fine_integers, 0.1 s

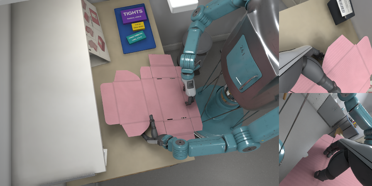R 329 0 2, 9 2 -100, 1 100 2, 60, tips 15 9 125, 21 84 125, 4 84 125. L 587 120 74, 24 -96 -12, -53 -24 81, 96, tips 15 12 123, 21 -106 124, 4 -106 125. Base. Camera 641 353 1135, -5 -35 -94, -98 21 -2
32929,31,156,91,30534,321,5964,1544,928,12470,2098,8390,12541,361,8394,12517,58651,11982,7357,17043,-3143,6392,9600,1521,1206,12307,2113,-10599,12412,394,-10642,12502,0,0,0

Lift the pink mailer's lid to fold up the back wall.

32969,30,1504,117,30549,283,6068,1527,922,12424,2094,8411,12541,383,8512,12561,58632,11256,7000,17045,-3137,6401,9600,1522,1199,12310,2118,-10568,12423,394,-10647,12497,7,-2,-1
